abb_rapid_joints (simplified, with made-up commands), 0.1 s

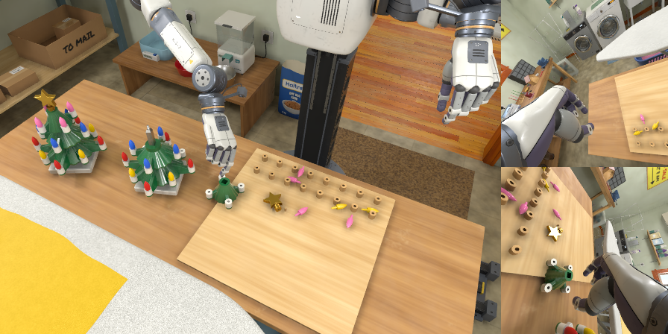R joints 93 37 -116 106 45 -35 27, 580 -84 115, 34 -16 -93, 47 88 2, 30, tips 15 16 124, 15 78 125, 7 43 74, -10 40 66, -22 39 59. L joints 91 78 -60 123 73 -100 60, 460 379 384, 0 0 -100, -92 -39 0, 11, tips 15 -29 124, 15 -66 125, 6 -44 74, -10 -40 66, -21 -39 60. Torso joints 722. Base. Camera 1127 301 843, -59 -31 -74, -46 89 0
T_ROB_R: MoveAbsJ [93.1,37.3,-116.0,105.7,44.8,-34.6,27.4], v10, fine, tool0;
T_ROB_R: g_MoveTo 30.2;
T_ROB_R: Set_thumb [15.0,15.6,123.9];
T_ROB_R: Set_index [14.8,78.3,125.4];
T_ROB_R: Set_middle [6.6,43.3,74.3];
T_ROB_R: Set_ring [-9.8,40.1,65.9];
T_ROB_R: Set_little [-21.7,39.0,59.4];
T_ROB_L: MoveAbsJ [91.4,78.5,-60.1,122.9,72.9,-100.0,60.3], v10, fine, tool0;
T_ROB_L: g_MoveTo 11.2;
T_ROB_L: Set_thumb [15.2,-28.6,124.4];
T_ROB_L: Set_index [15.2,-65.6,125.2];
T_ROB_L: Set_middle [6.3,-44.1,74.1];
T_ROB_L: Set_ring [-9.6,-40.4,65.8];
T_ROB_L: Set_little [-20.9,-39.4,59.8];
Set_torso [722.1];
Set_base [0.0,0.0,0.0];

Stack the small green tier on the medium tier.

T_ROB_R: MoveAbsJ [96.1,33.1,-120.5,97.6,68.5,-26.1,16.1], v400, fine, tool0;
T_ROB_R: g_MoveTo 30.6;
T_ROB_R: Set_thumb [15.0,15.7,123.9];
T_ROB_R: Set_index [14.6,79.2,125.3];
T_ROB_R: Set_middle [6.6,43.3,74.4];
T_ROB_R: Set_ring [-9.8,40.1,65.6];
T_ROB_R: Set_little [-21.7,39.3,58.9];
T_ROB_L: MoveAbsJ [91.2,78.6,-60.2,123.0,72.8,-99.8,60.4], v10, fine, tool0;
T_ROB_L: g_MoveTo 11.4;
T_ROB_L: Set_thumb [14.9,-28.3,124.4];
T_ROB_L: Set_index [14.5,-66.5,125.7];
T_ROB_L: Set_middle [6.2,-43.9,73.6];
T_ROB_L: Set_ring [-9.7,-40.5,65.0];
T_ROB_L: Set_little [-21.1,-39.4,59.5];
Set_torso [723.2];
Set_base [0.0,-0.1,0.0];
